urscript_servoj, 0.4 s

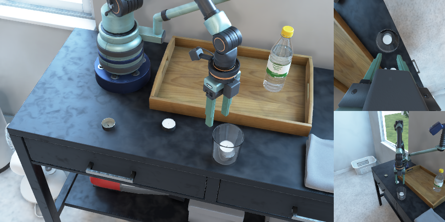R joints -55 18 108 53 0, 231 332 900, 1 1 -100, 82 -57 0, 44. Camera 946 378 1673, -66 -16 -73, -25 97 1
servoj([-0.9628, 0.3192, 1.8846, 0.9267, 0.0031])
rq_move(114)

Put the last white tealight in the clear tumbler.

servoj([-0.8972, 0.0562, 2.2568, 0.8250, 0.0036])
rq_move(90)
